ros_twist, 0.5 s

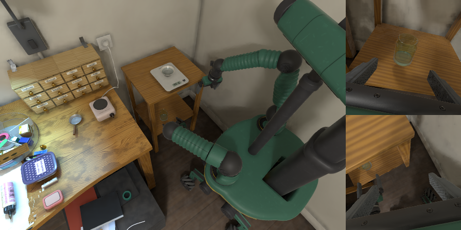R 479 -137 674, 25 -11 -96, -39 -92 0, 110. L 597 59 350, 85 -15 -50, -18 -98 0, 110. Base. Camera 5 598 1580, 42 -40 -82, -67 -75 2

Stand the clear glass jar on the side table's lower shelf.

right_twist: {linear: {x: 0.000, y: 0.000, z: 0.000}, angular: {x: 0.00, y: 0.00, z: 0.00}}
right_gripper: {position: 0.110}
left_twist: {linear: {x: -0.012, y: 0.001, z: 0.006}, angular: {x: 0.00, y: 0.00, z: 0.00}}
left_gripper: {position: 0.110}
cmd_vel: {linear: {x: 0.000, y: 0.000}, angular: {z: 0.000}}
